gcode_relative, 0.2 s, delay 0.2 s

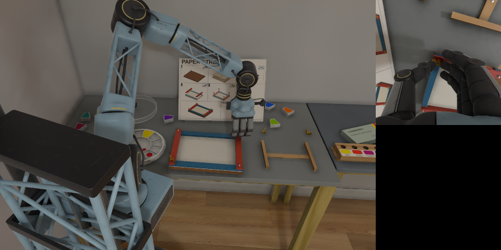R 628 -214 67, 1 0 -100, -87 -49 -1, 12, tips 0 -19 176, 30 16 178, 0 17 178, -30 16 178. Base. Camera -348 -398 864, 72 31 -62, 40 -92 0

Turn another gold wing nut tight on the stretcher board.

G91 G1 X0.4 Y0.5 Z7.3 A0.0 B0.0 C14.8 S8.4
